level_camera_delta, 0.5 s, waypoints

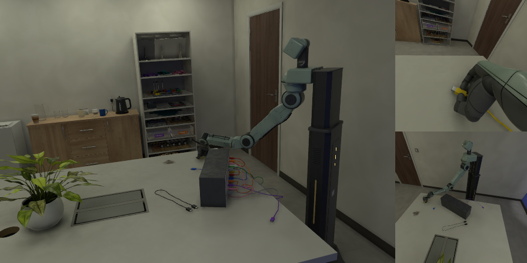R -30 822 2254, -33 93 13, 37 0 93, 3, tips 22 39 128, 24 69 130, 8 53 81, -13 48 73. Base. Camera 1574, -1 26 97, 100 5 0

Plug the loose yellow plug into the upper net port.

R509490494500492500497t502513495i502487494m500501495r500503495 B500500500
